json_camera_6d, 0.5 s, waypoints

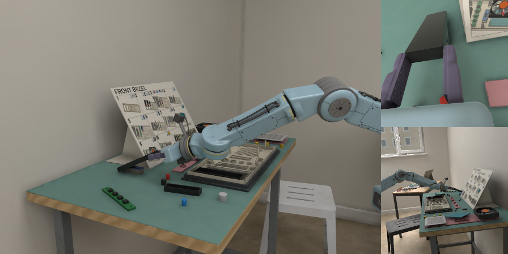R -93 81 965, -85 20 48, 45 -19 87, 41. Base. Camera 352, 0 -98 -21
{"arm": {"position": [-0.093, 0.081, 0.965], "rotation": [-0.264, -0.962, -0.070, 0.450, -0.187, 0.873], "gripper": 0.041}, "base": [0.000, 0.000, 0.000]}

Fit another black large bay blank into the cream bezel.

{"arm": {"position": [-0.045, 0.072, 0.938], "rotation": [-0.346, -0.938, -0.017, 0.454, -0.183, 0.872], "gripper": 0.032}, "base": [0.000, 0.000, 0.000]}
